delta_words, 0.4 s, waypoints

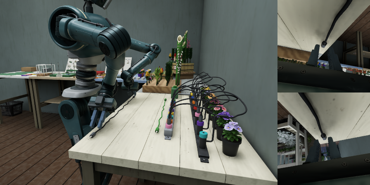R -176 285 652, -17 70 -69, 97 1 -24, 23. L -44 285 1209, 16 71 69, -98 0 22, 23. Base. Camera 322, 0 22 97, 100 0 0

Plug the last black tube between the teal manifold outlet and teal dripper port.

R left 6 down 20 near 24 tipaway 0 L right 6 down 21 away 24 cw 1
